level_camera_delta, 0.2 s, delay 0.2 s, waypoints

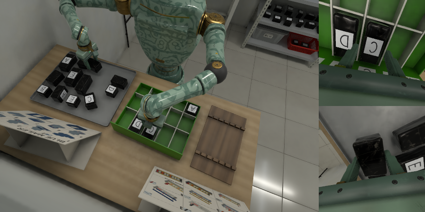R -352 801 723, 0 100 -1, -48 -1 -88, 56. L -5 793 335, -3 100 2, 92 3 -39, 61. Base. Camera 880, 4 87 49, 100 -4 0

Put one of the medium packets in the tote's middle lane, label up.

R549453464486497465497 L489471542523462531507 B500500500
